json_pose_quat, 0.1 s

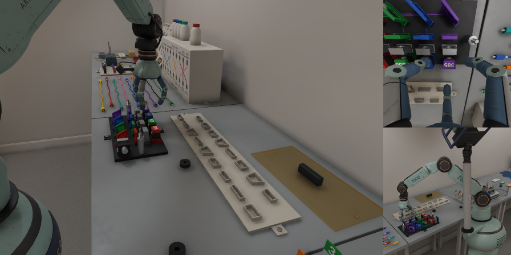R 342 451 80, -5 0 -100, 51 86 -2, 76, tips 0 -46 146, 40 23 146, -39 23 146. Base. Camera 185 -399 393, 32 84 -43, 94 -35 3
{"arm": {"position": [0.342, 0.451, 0.080], "rotation": [0.023, -0.262, -0.965, 0.006], "gripper": 0.076, "thumb": [0.000, -0.046, 0.146], "index": [0.040, 0.023, 0.146], "middle": [-0.039, 0.023, 0.146]}, "base": [0.000, 0.000, 0.000]}

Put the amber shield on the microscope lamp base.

{"arm": {"position": [0.363, 0.417, 0.104], "rotation": [0.023, -0.243, -0.970, 0.006], "gripper": 0.077, "thumb": [0.000, -0.047, 0.146], "index": [0.041, 0.023, 0.146], "middle": [-0.040, 0.024, 0.146]}}
